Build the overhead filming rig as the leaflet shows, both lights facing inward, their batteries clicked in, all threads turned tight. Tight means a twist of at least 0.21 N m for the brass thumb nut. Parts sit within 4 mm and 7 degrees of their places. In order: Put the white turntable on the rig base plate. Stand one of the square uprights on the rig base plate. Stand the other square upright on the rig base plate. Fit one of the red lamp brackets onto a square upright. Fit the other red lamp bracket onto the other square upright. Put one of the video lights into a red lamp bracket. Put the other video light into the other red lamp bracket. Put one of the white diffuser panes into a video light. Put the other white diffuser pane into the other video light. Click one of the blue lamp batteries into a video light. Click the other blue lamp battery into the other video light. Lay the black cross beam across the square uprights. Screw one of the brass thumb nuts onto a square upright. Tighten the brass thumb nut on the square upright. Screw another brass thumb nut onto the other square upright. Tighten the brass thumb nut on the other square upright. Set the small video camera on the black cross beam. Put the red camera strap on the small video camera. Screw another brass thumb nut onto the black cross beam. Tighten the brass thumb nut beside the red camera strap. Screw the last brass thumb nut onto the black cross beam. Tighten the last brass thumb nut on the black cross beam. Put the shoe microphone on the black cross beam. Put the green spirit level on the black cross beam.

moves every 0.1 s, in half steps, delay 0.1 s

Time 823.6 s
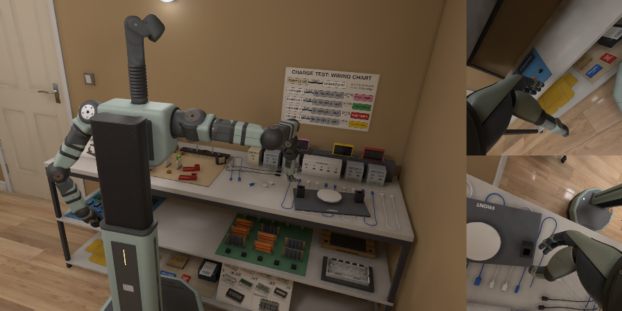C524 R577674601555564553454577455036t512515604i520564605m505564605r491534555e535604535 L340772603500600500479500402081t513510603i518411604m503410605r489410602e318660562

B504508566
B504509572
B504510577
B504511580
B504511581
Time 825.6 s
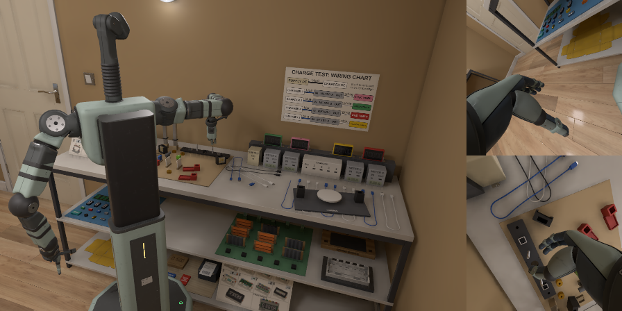C524 R475674710502564577499577436036t512515604i520564605m505564605r491534555e489604635 L305772544500600500554500416081t513510603i518411604m503410605r489410602e319660498

hold
R496496499500498500500
R481484506498490501500
R463468515494480500500
R438452529489464497500
R419442537484448496500
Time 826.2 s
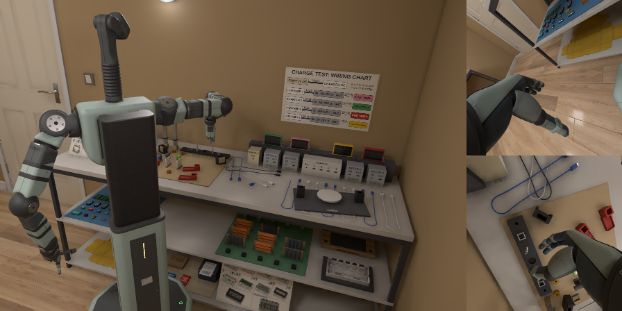C524 R471671712496566575504575434036t512515604i520564605m505564605r491534555e487602638 L305772544500600500554500416081t513510603i518411604m503410605r489410602e319660498

R412442541481438493500
R418448539481434491500e403422575
R425454537482432489500e390420566
R433452535484434488500e379428555
R434460530485434486500e366446548
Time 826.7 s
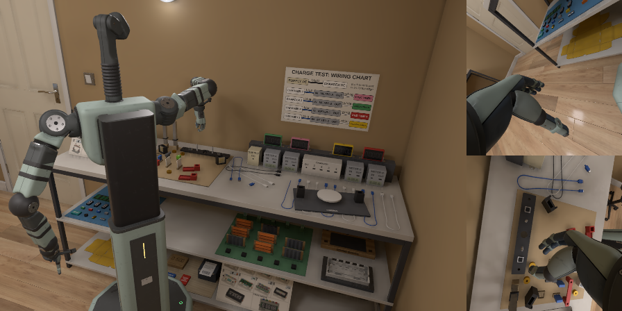C524 R449658722464578552545563436036t513515604i520564605m505564605r491534555e466585656 L304772544500600500554500416081t513510603i518411604m503410605r489410602e319660498

R434464532489434484500e361460537
R434468532490434482500e363476524
R436470530492432481500e372498518
R437472527494432481500e388514510
R439476527496434480500e407518503
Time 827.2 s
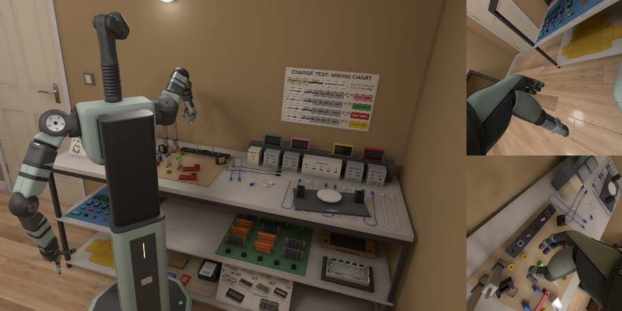C524 R432649730456588516583547470036t513515604i520564605m505564605r491534555e431576665 L304772544500600500554500416081t513510603i518411604m503410605r489410602e319660498

R441480526498434480500e422512496
R443484525502434479500
R445484525504434480500
R444486523506434479500
R446492522509434481500
